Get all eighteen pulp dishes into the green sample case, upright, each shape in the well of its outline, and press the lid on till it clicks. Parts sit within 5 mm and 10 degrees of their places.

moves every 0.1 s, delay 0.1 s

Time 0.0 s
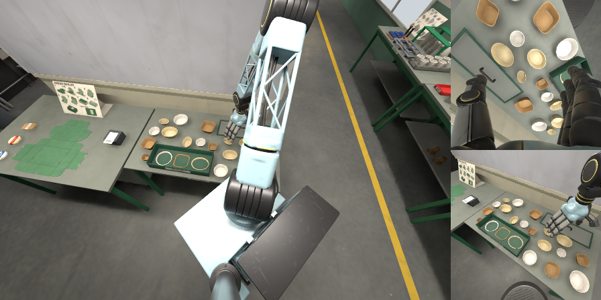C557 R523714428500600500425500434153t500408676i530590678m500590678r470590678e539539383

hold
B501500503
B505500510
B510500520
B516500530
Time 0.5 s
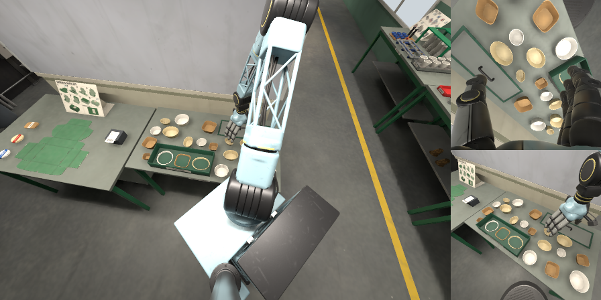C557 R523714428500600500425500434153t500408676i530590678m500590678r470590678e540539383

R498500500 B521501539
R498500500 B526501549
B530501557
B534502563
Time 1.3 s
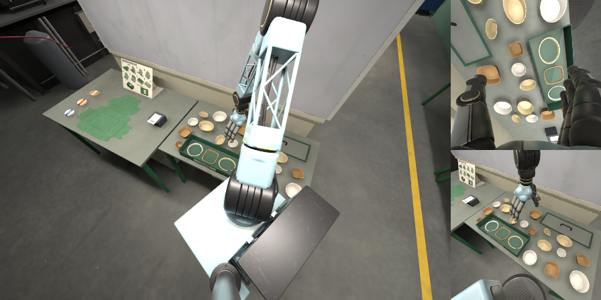C557 R523714428500600500425499434153t500408676i530590678m500590678r470590678e543539381

R499500500 B543503580
B543503581
B542503578
B540503575
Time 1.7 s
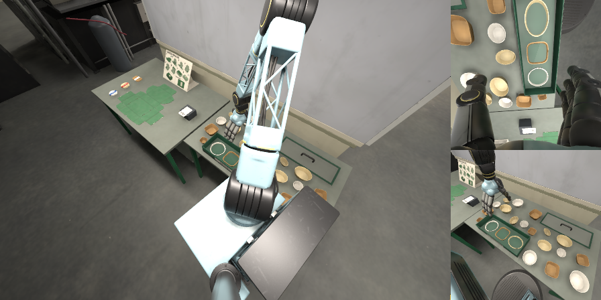C557 R523714428500600499425500434153t500408676i530590678m500590678r470590678e543539381

B537503571
B534502564
R501499499 B531502556
B527502550
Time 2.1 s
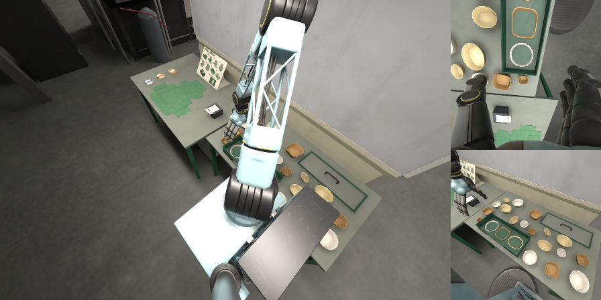C557 R523714428500600499425500434153t500408676i530590678m500590678r470590678e542539381

B522501542
B517501531
R502500499 B512501522
B506501512
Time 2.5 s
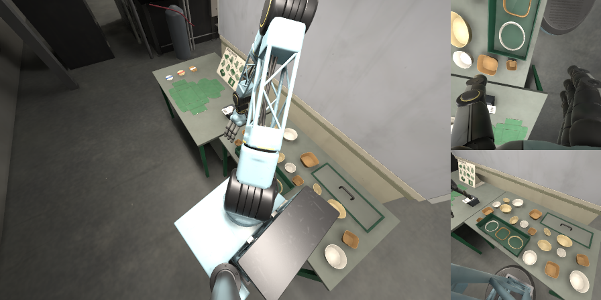C557 R523714428500600499425500434153t500408676i530590678m500590678r470590678e540539382

R502500500 B502501502
R502499499 B501501493
B501501485
B501501477
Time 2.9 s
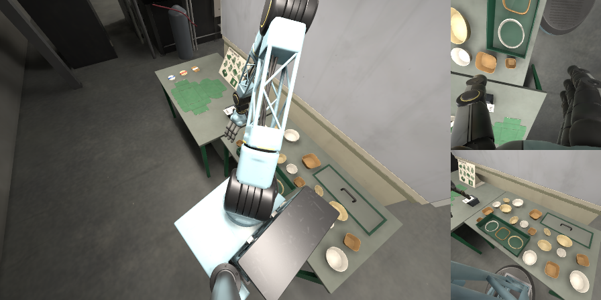C557 R523714428500600500425500434153t500408676i530590678m500590678r470590678e538539383

B502500469
R501500500 B503500461
R501500500 B503500454
R501500500 B503500447
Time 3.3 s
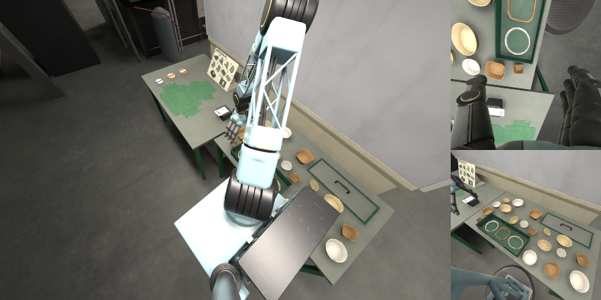C557 R523714428500600500425500434153t500408676i530590678m500590678r470590678e538539383

B504500441
B505500436
B506500431
R500500500 B506500426
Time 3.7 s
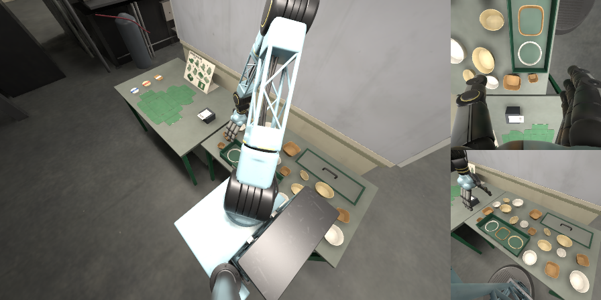C557 R524714428500600500425500434153t500408676i530590678m500590678r470590678e537539383

R501500500 B506500422
B506500419
B506500417
B506500415
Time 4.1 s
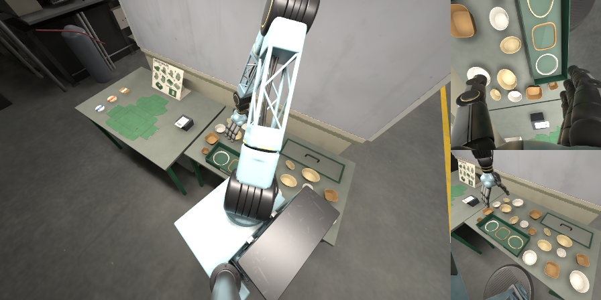C557 R524714428500600500425500434153t500408676i530590678m500590678r470590678e537539383

B507500415
B507500415
B506500415
B506500417
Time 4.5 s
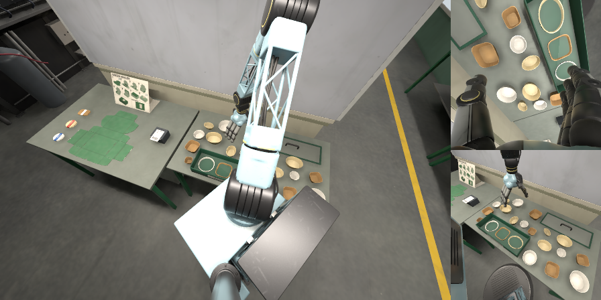C557 R524714428500600499425500434153t500408676i530590678m500590678r470590678e537539383

B506500420
B506500423
B506500426
B506500431
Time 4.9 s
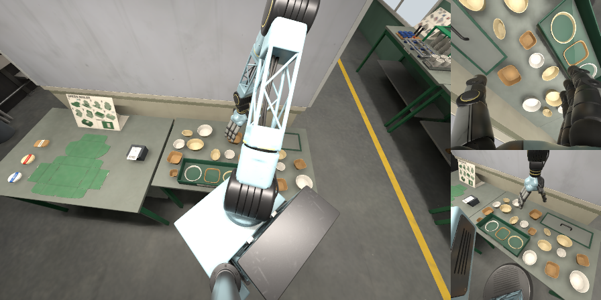C557 R524714428500600499425500434153t500408676i530590678m500590678r470590678e538539383

B505500436
B504500443
B504501449
B504501456
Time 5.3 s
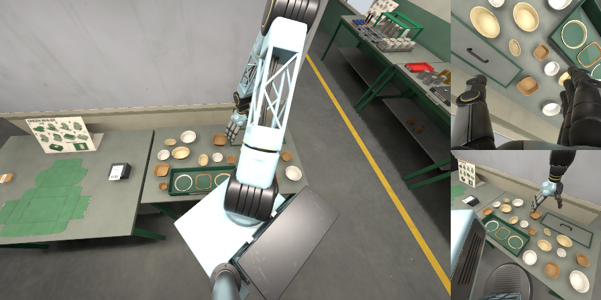C557 R524714428500600499425500434153t500408676i530590678m500590678r470590678e538539383

R499500500 B503501463
B503501471
R499499499 B502501480
B501501487
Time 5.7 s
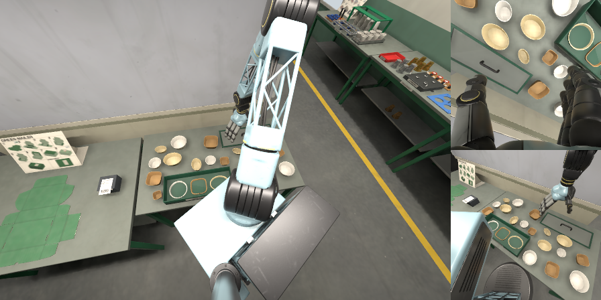C557 R524714428500600500425500434153t500408676i530590678m500590678r470590678e539539383

R498500500
hold
hold
hold
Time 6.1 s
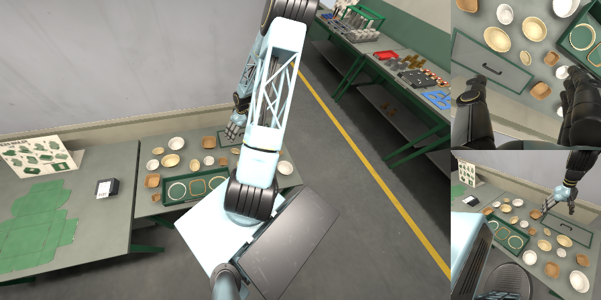C557 R523714428500600500425500434153t500408676i530590678m500590678r470590678e539539383

hold
hold
R490508504500503500500t500502500i500498500m500498500r500498500 B500500500
R478517509500507500500t500505500i500495500m500495500r500495500
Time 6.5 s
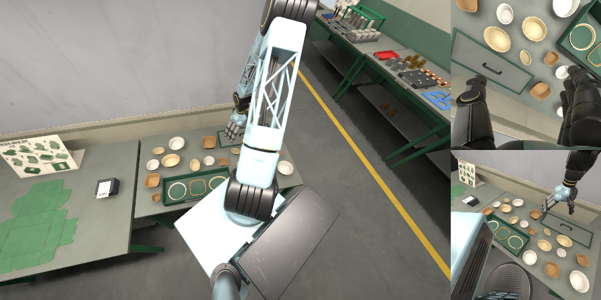C557 R523714428500600500424500435153t500408676i530590678m500590678r470590678e539539383

R466526514500511500500t500508500i500492500m500492500r500492500
R461530516500513500500t500507500i500497500m500497500r500497500
R458532516500514500500t500503501
R458533517500514500500t500498500i500500499m500500499r500500499
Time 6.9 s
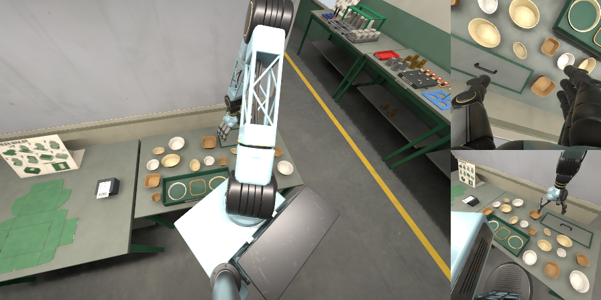C557 R510725434500600499415499447145t500416676i530584678m500584678r470584678e529547391

R456534518501514500500t500501500i500496500m500496500r500496500
R457534518501514500500t500503499
R456533518501514501500i500496500m500496500r500496500
R457533518501514501500t500499500i500499500m500499500r500499500
